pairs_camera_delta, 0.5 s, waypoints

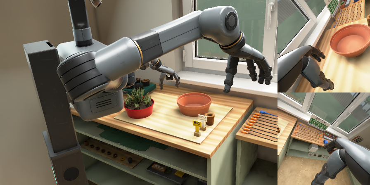R 303 -27 797, 11 92 39, 89 -26 37, 96, tips 17 -13 122, 29 106 123, 6 107 125, -18 107 121. L 179 -39 1602, 12 92 38, -98 17 -10, 78, tips 17 0 124, 28 -93 125, 6 -94 125, -13 -40 67. Base. Camera 1520, -10 -92 -39

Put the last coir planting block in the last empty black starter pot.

R: position x=+0 y=+0 z=+0 thumb thumb_x=+0 thumb_y=+0 thumb_z=+0 index index_x=+0 index_y=+0 index_z=+0 middle middle_x=+0 middle_y=+0 middle_z=+0 ring ring_x=+0 ring_y=+0 ring_z=+0 | L: position x=+86 y=+57 z=-162 rotation rx=+0.4 ry=+5.8 rz=+3.3 grip=+1 thumb thumb_x=+0 thumb_y=+0 thumb_z=+0 index index_x=+0 index_y=+0 index_z=+0 middle middle_x=+0 middle_y=+0 middle_z=+0 ring ring_x=+0 ring_y=+0 ring_z=+0 | base forward=+0 left=+0 turn_left=+0.0
